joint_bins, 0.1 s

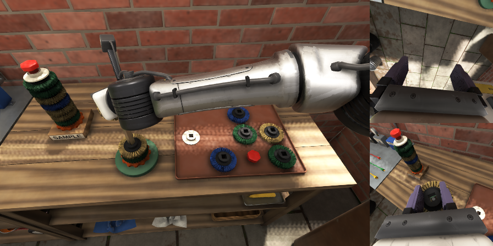R joints 116 7 -107 97 53 -45 -99, 575 145 293, 70 51 -50, 58 -81 0, 36. L joints 137 78 -100 121 118 -115 48, 330 400 346, 0 0 -100, 0 -100 0, 94. Torso joints 235. Camera 237 -5 580, 64 -4 -77, -6 -100 0

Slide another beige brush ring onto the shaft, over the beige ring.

127 128 128 129 125 127 130 0 128 128 128 128 128 128 128 255 128
